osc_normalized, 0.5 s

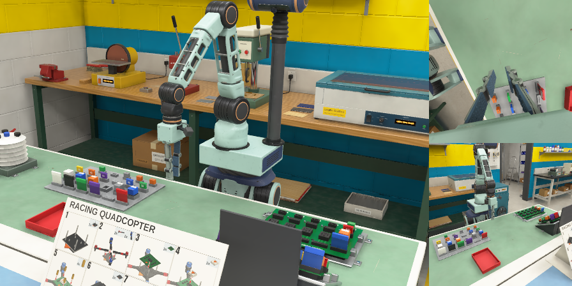R 351 -57 114, 0 0 -100, 100 1 0, 28. Base. Camera 1628 828 744, -83 -47 -32, -50 87 2

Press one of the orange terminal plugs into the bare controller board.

[-0.290, -0.666, -0.048, 0.000, 0.000, 0.000, 0.59, 0.000, 0.000, 0.000]
